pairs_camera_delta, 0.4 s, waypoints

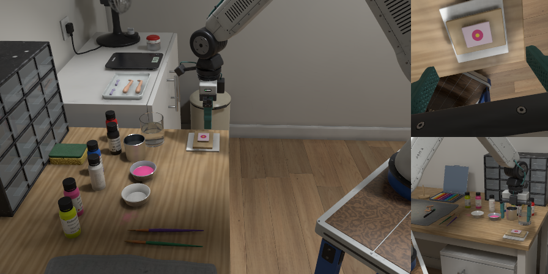R 9 -66 1146, 0 84 54, 5 -54 84, 110. Camera 1407, 0 -85 -53

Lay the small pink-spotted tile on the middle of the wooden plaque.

position x=+28 y=-28 z=-19 rotation rx=-0.1 ry=+0.1 rz=-0.1
